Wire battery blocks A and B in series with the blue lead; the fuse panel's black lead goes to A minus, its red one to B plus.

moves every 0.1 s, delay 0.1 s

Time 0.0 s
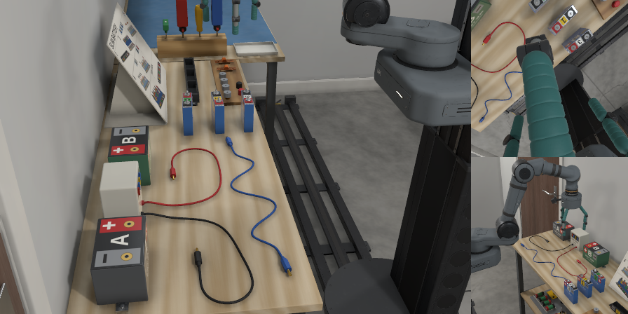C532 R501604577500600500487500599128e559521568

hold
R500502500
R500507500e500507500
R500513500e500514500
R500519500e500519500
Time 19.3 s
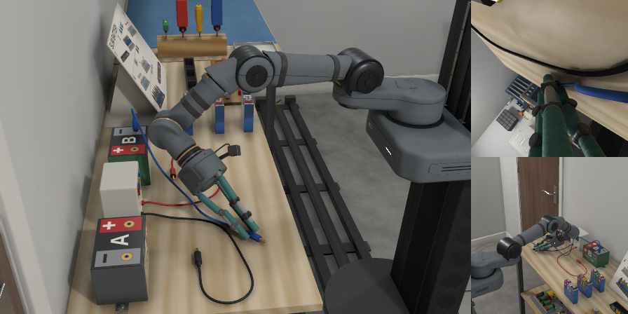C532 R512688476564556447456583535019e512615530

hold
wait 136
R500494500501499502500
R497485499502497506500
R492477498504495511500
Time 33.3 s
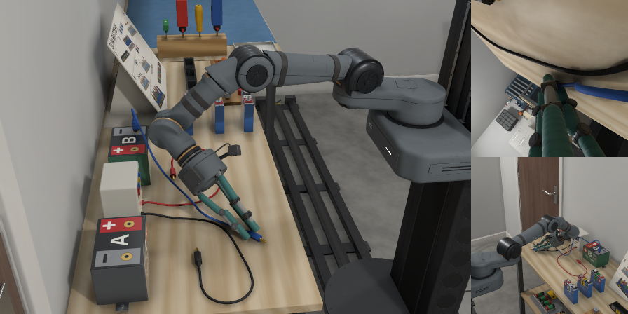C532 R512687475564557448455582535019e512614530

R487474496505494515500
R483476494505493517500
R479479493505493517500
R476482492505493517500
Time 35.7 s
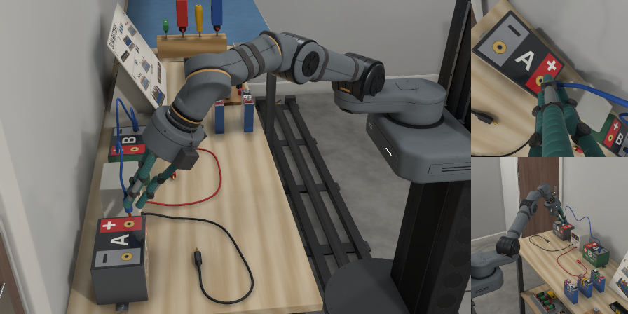C532 R453654458447585496416447492019e534597502

hold
hold
R500500501
hold
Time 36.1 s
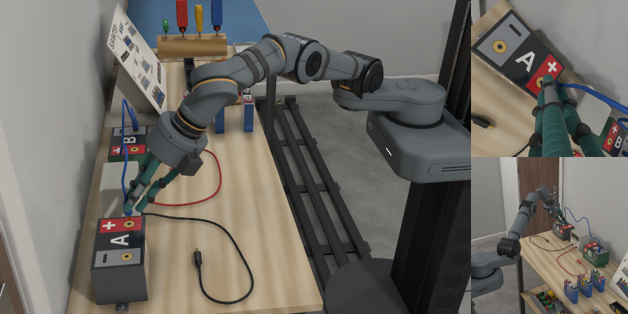C532 R453655457445583496417445490019e535598503

hold
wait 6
R500501500
R499503499500500501500
R499505499
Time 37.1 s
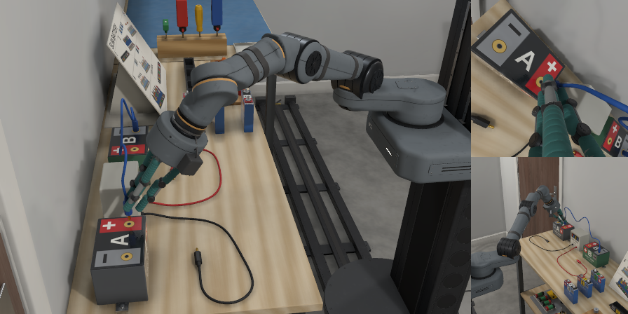C532 R453655458445583496417445490019e534598503

R499505499
R500505500
R501506500
R501506500
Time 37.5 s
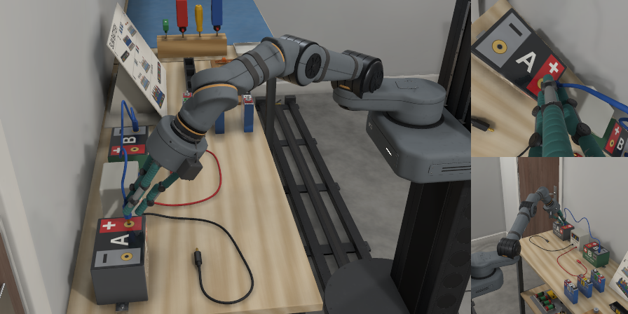C532 R453658457444583496418444490019e534599503

R500505500
R501506500
R501508500500500500500
R501509500
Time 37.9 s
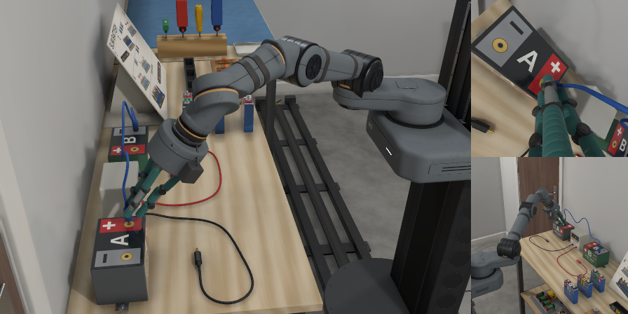C532 R453659457443582496418443490019e535600504

R501510500e499509501
R501510500e498507499
R501512500e499505500
R501514500
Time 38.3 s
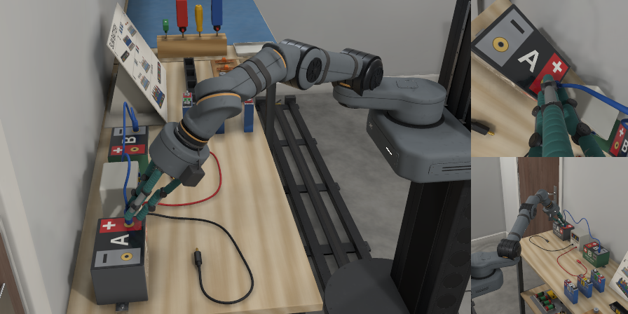C532 R453661458442581496419442491019e535602504

R501516500
R501518500
R501520500
R501519500
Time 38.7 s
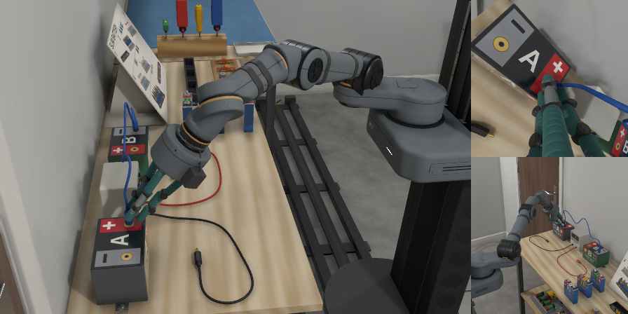C532 R453662457441581495420441491019e535603504

R502520501
R502523501
R502525501
R498503498500500499500
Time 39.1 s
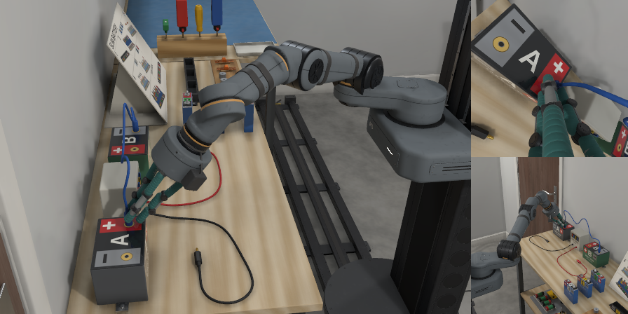C532 R453662457440580495421440491019e535603505

hold
hold
hold
hold
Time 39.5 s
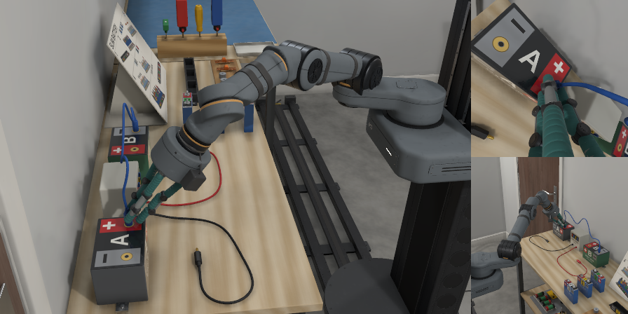C532 R453662457440580495420440491019e536603505

hold
hold
R498499499
R498497499
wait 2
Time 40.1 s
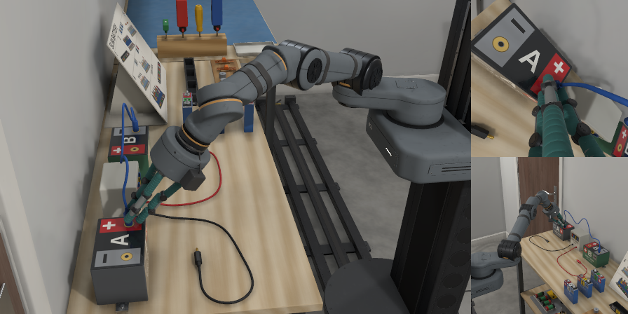C532 R453662457441581495420441491019e535602505

hold
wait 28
R498497499500500501510
R498497499500500501507
hold
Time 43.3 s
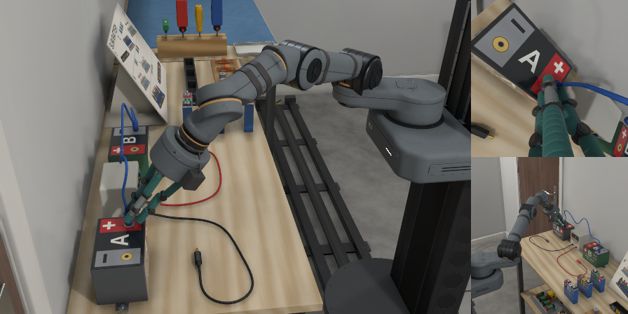C532 R453662457441581495420441491019e535602505

R500499499
R500500499500500501506
R502496500
R506491501
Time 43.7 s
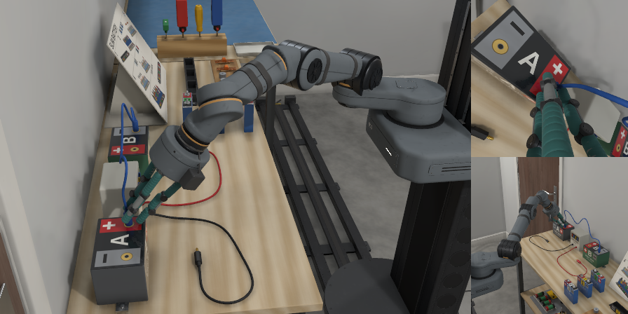C532 R452662457440580495420440491026e536602505

R512483502
R518476502
R524470503
R528467503
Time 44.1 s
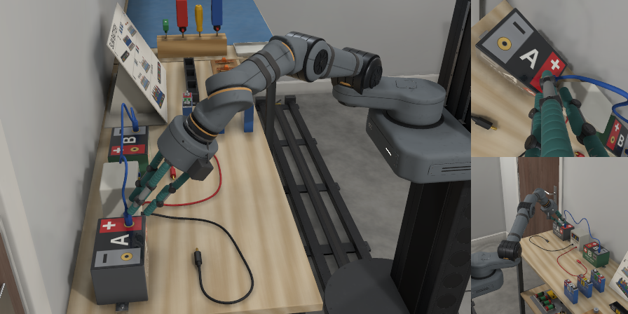C532 R457655458440580495421440491032e539597507

R528469504500500499500
R525473504
R517484502
R507494500
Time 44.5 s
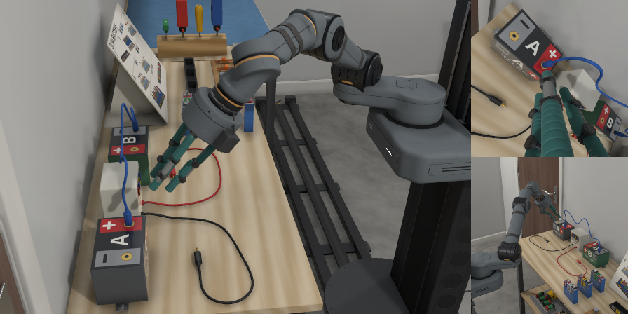C532 R469641459440580494421440491032e547587511

R500500500
hold
hold
B500504500
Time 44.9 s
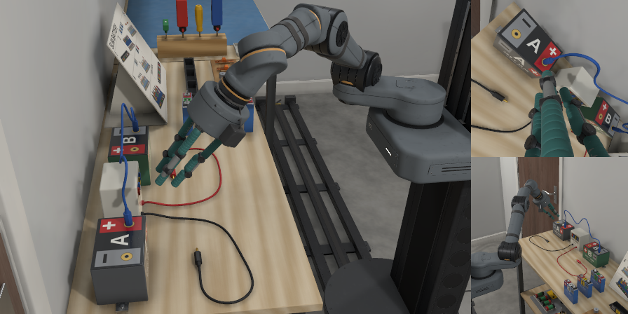C532 R471640459440580495420440491032e548586511

B500514500
B500526500
B500538500
B500548500
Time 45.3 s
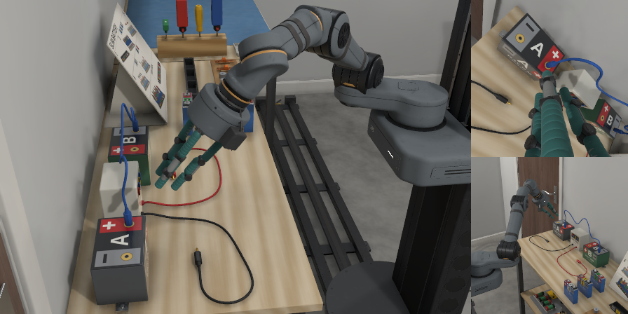C532 R471640454441580495420440491032e549586506

B500556500
B500561501
B500564501
B500563500
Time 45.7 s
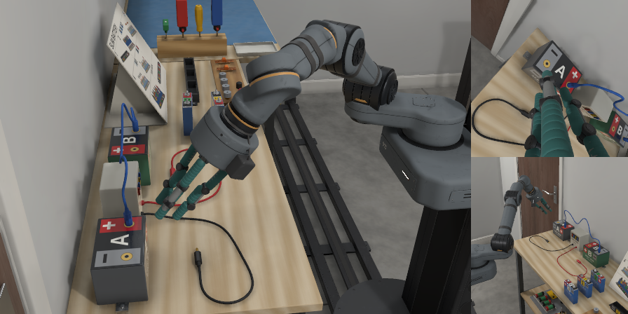C532 R475640430441580495420440491032e552586482

B500561500
B500556500
B500548500
B500539500
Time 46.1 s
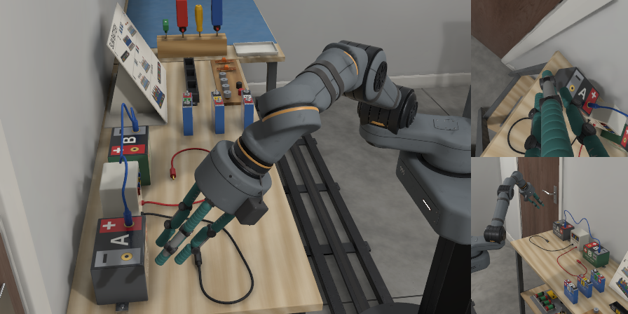C532 R478640403440580495420440491032e555586455

B500528500
B500516500
hold
hold
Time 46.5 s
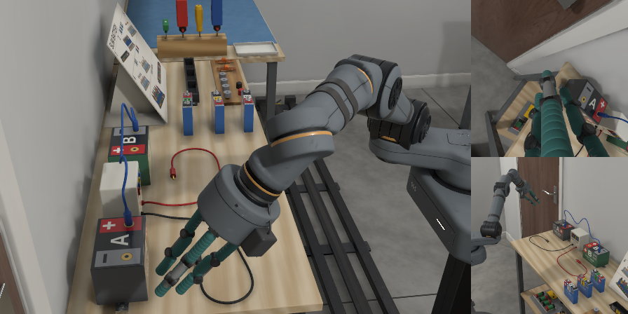C532 R480640390440580495420440491032e557586442

hold
hold
hold
hold
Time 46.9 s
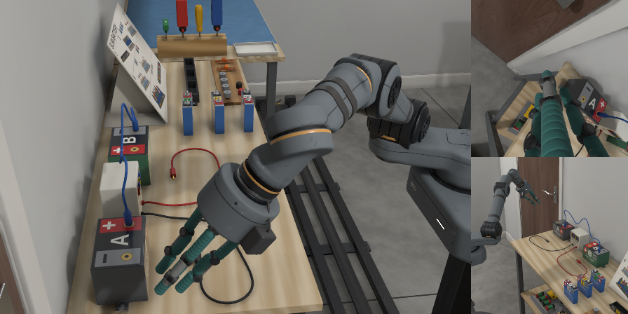C532 R480640391440580495420440491032e557586443

hold
R502506510503503499500
R504513520506506498500
R504518526509509498500
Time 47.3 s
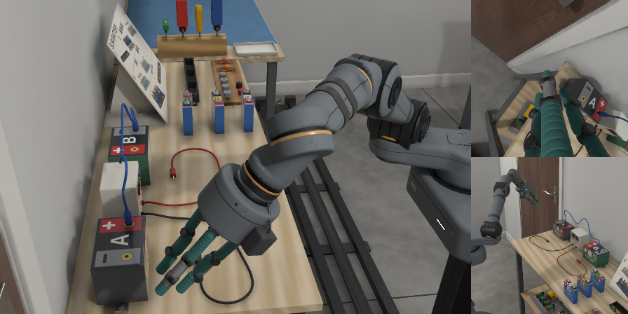C532 R481641392441581497420441491032e557586443

R505520530512511497500
R506522531513511496500
R505521531513512496500
R505521532513512496500
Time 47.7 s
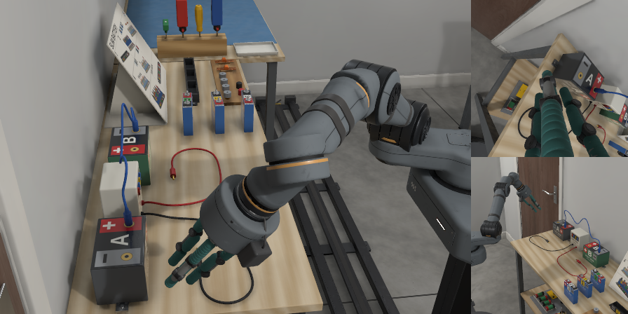C532 R483650404446582518416446494032e556587439

R506522531513512496500
R506522532513512497500
R505521532512512497500
R505521531512512496500
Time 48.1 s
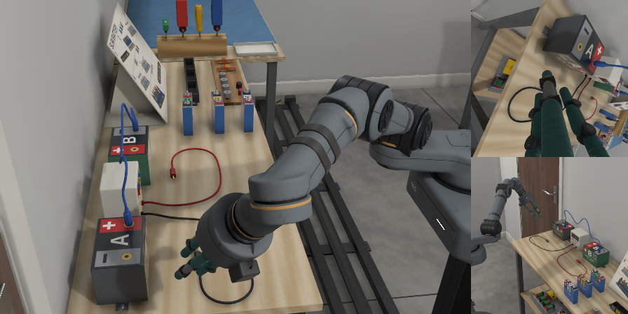C532 R485659418456579543413451500032e552592434

R505522531513512496500
R505523531513511497500e485526488
R504523531513511497500
R502523531512512496500
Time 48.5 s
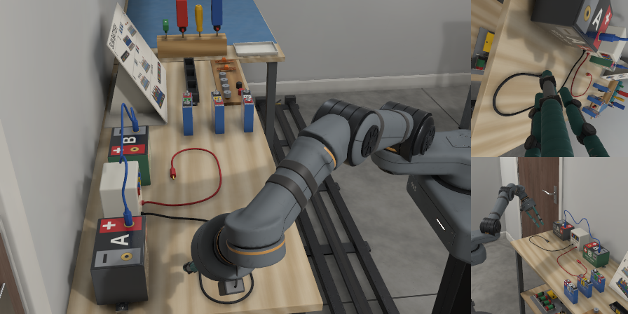C532 R487669432469571564411455507032e546601429

R501524529512512496500
R500522523511510497500
R499517517509507498500
R499509509505504499500
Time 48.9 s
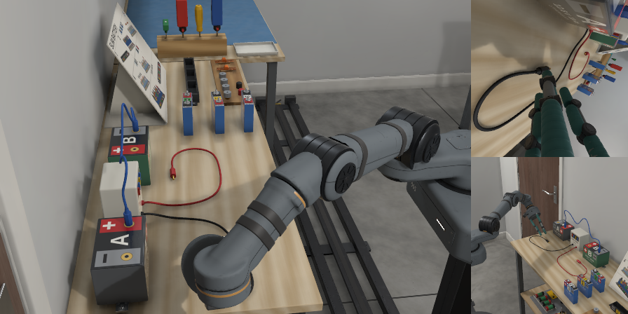C532 R488679445486559579410459515032e539614424

hold
hold
hold
R495503508
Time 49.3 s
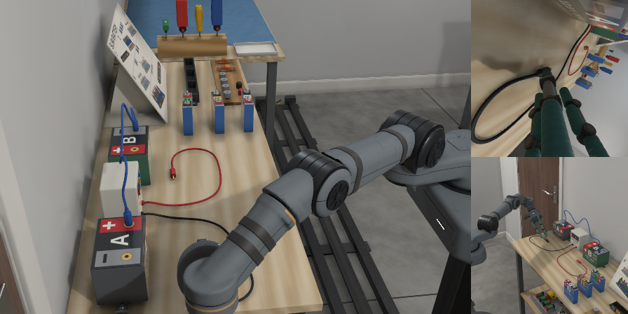C532 R488681447489556582410459516032e537619422

R491507516500499501500
R493511516
R497512509
R499510503
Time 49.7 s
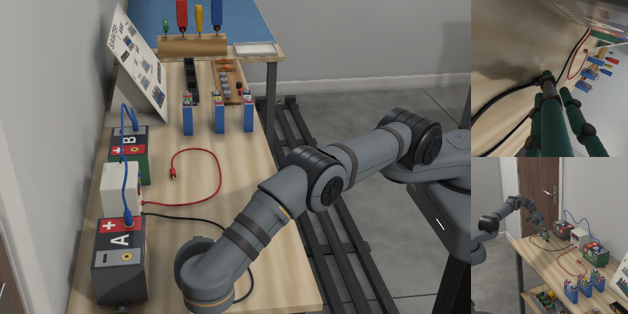C532 R485684452488556582411458516032e535620426

R499507502
R499504502
R500503501499500500468
hold
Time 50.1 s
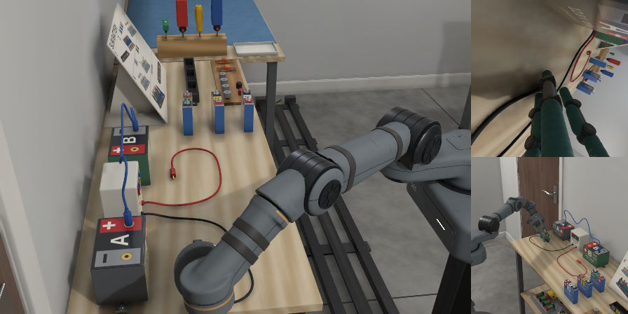C532 R485687453488556582411458516032e535622426

R499504501
hold
hold
R499501501
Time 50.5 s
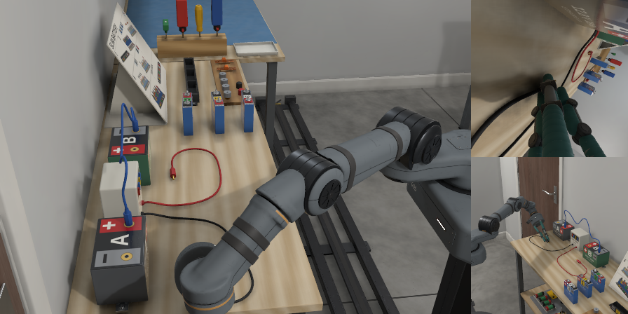C532 R485688453488556582410458516020e535622427

hold
hold
hold
R500493500498501501500
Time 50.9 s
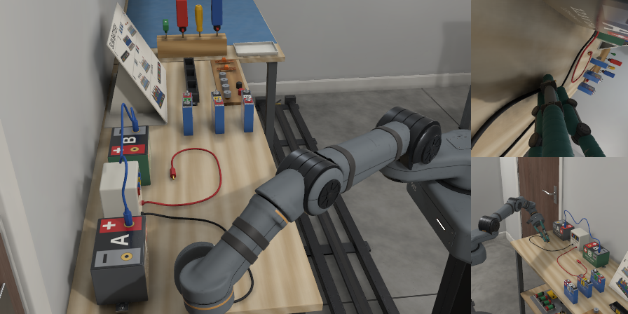C532 R485688453488556582411458516019e535622427

R499486500496503503500
R498481499491506505500
R497481499488509506500e497480517
R496481498486510507500e498481521
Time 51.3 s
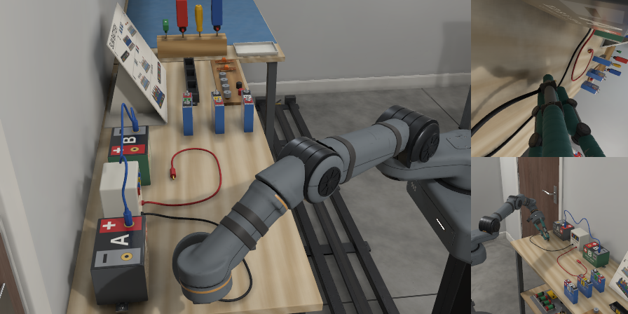C532 R484683453489561578413456523019e535616430

R494482497486510508500
R494483496486510508500
R493484495487509508500
R492484495487509508500
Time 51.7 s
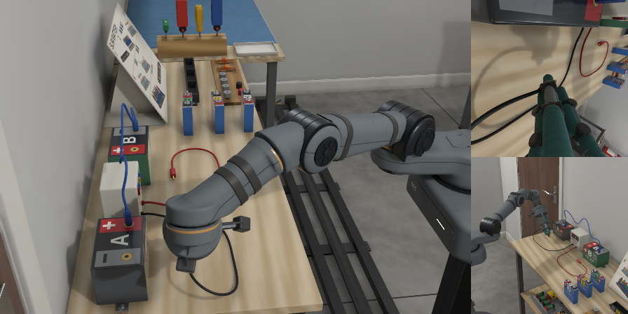C532 R482675452492576565424453545019e534607439

R491484495486510508500
R490485495486510507500
R490485495486509507500
R491486495486509508500
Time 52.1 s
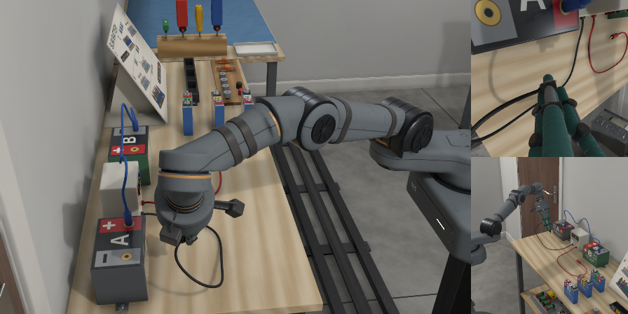C532 R478668449491586549437456565019e533602446

R491486494486509508500
R490487494486510508500
R489487493486510508500
R489488493486509508500
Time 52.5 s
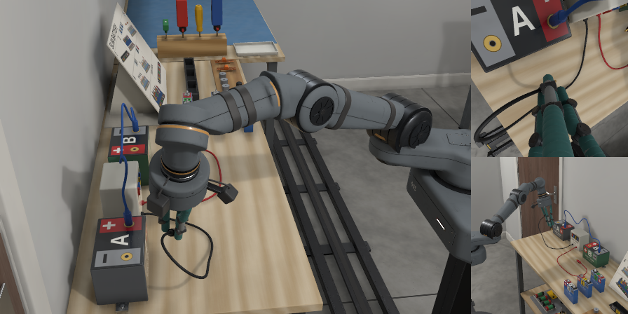C532 R474661447486594532453465581019e534598454

R489488493486509508500
R489488492486509508500e503503518
R488489492486510508500
R487490492486510508500
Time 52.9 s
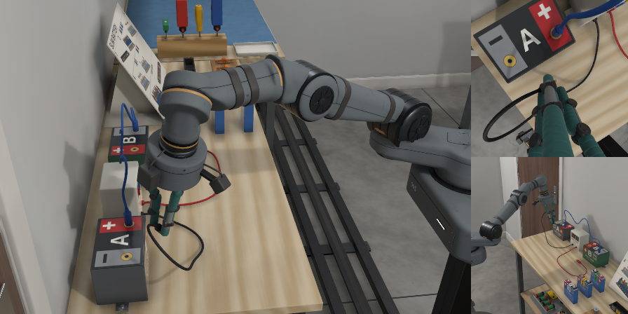C532 R469656443478596515469479593019e535597462

R487492492485509508500
R487493491485509508500
R487493491486509508500
R487495491486509508500
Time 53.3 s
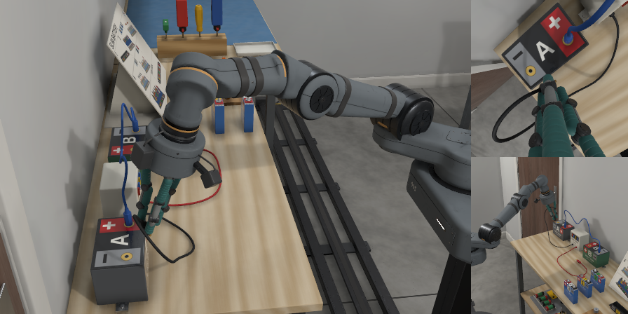C532 R464652440467594498485497599019e537600469

R487498491486509508500e509510515
R488503492486509508500e511509515
R490508493486509508500e513512515
R494510496489507506500
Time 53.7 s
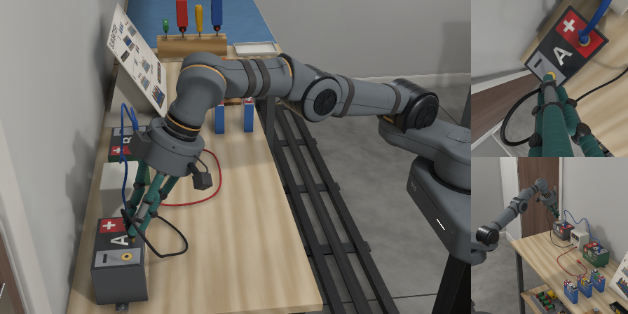C532 R458651436455588485498516599019e540604474

R498509499493504504500
R500506500497502502500
R500503500
hold
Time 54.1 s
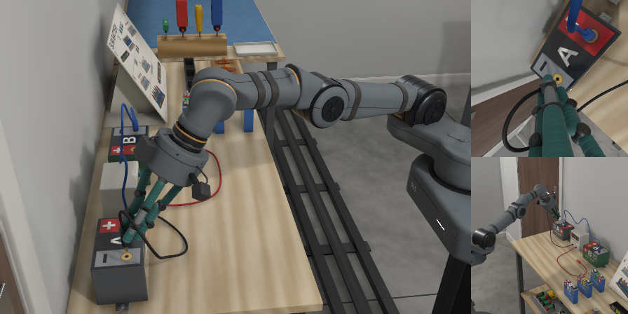C532 R456655435448583479504527596019e544610478

hold
hold
hold
R500501500
R500503500499500500500
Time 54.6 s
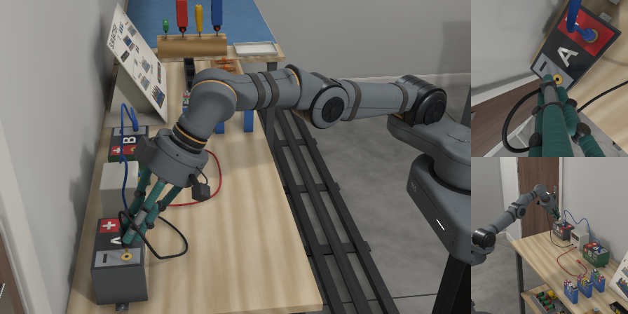C532 R456655435448583479504527596019e544610478

R500505500
R500506500
R500506500
R500506500
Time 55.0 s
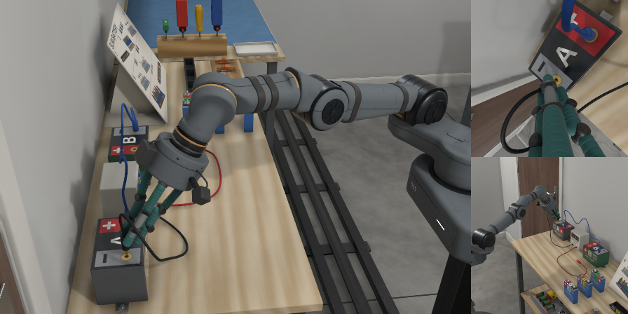C532 R456657435448583478504528596019e544611479

R500506500
R500505500e502500501
R501506500500500500500e502499501
R501507500e502501501
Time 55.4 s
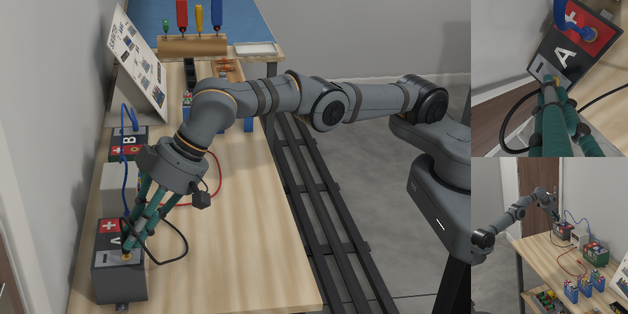C532 R456659435447582478504528596019e545612479

R501509500e502502501
R501511500e501503501
R501512500e499502499
R501511500e500501500
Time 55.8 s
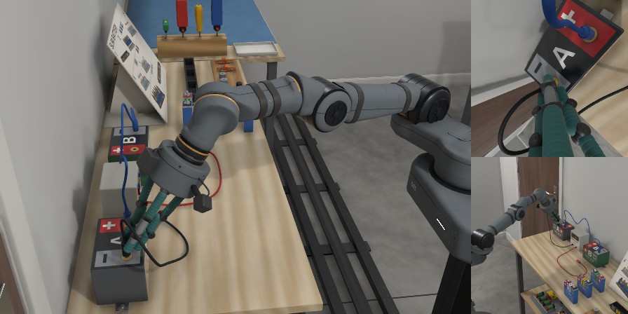C532 R456661435446581478504529596019e546612480

R501514500
R501516500
R501518500
R501520500
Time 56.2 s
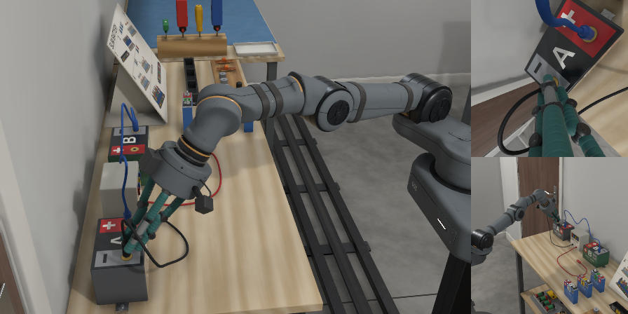C532 R456661435445581477503529596019e547613480

R501522500
R501524500
R502522500
R503525500
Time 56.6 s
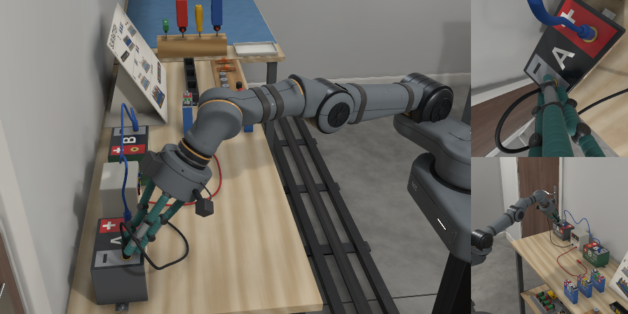C532 R456662435444580477503530595019e547614480

R503527500
R497502499500500499500
hold
hold
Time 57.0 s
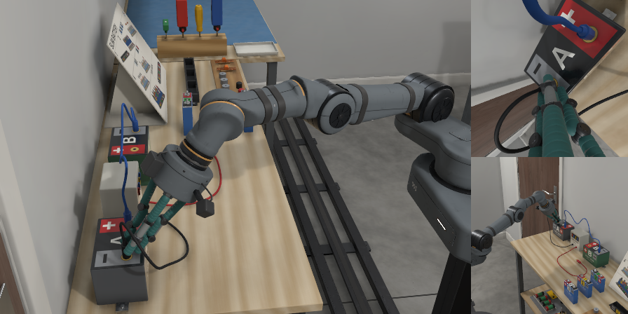C532 R456662435444579477503530595019e548614481

hold
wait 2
R498500499
R498498499
hold
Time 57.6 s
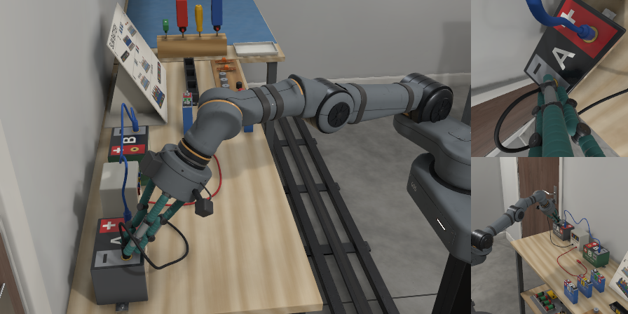C532 R456662435444580477503530595019e547613480

hold
R500500500500500500500
hold
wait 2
R500500500500500500510
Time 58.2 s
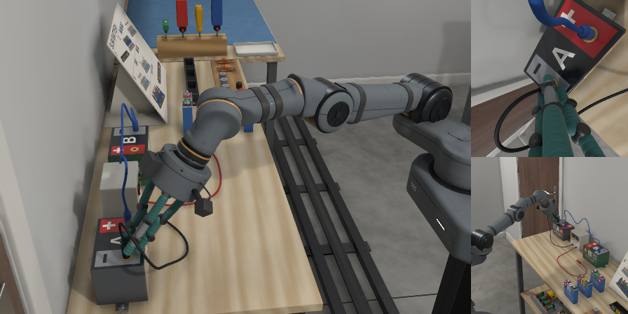C532 R456662435445580477503530595019e547613480

R500500500500500500508
hold
hold
R501499500500500500505
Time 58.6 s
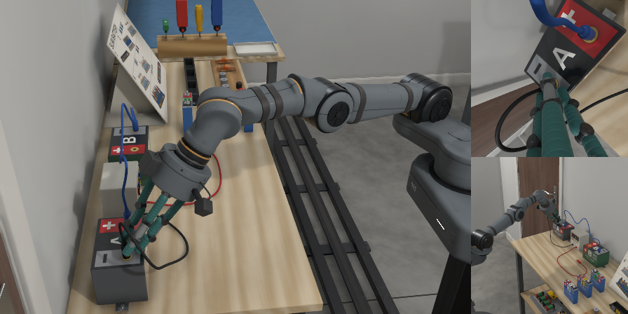C532 R456662435445580477503530595027e547613480

R503493501
R507485503500500501500
R514477505
R521471507
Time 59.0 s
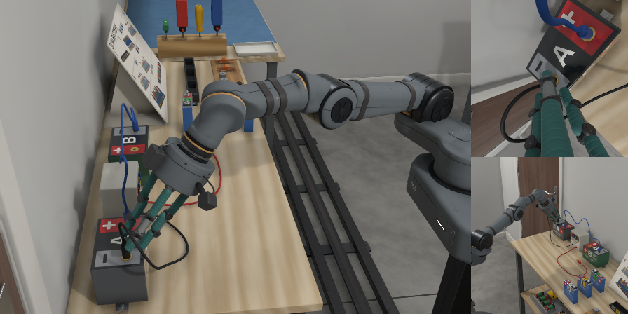C532 R458658436444580477503530595032e549611481

R526468507
R527468506
R527472505
R521479503
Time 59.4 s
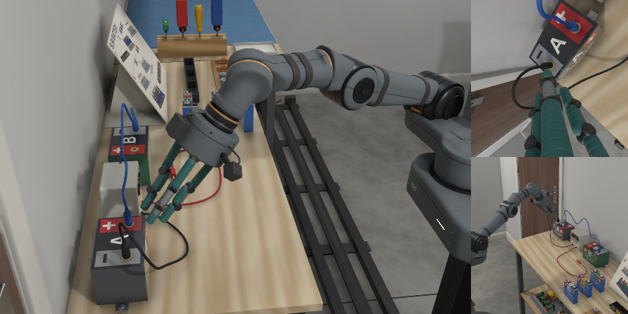C532 R469644438443579477503530595032e558603484

R511490501
hold
R499501500
hold
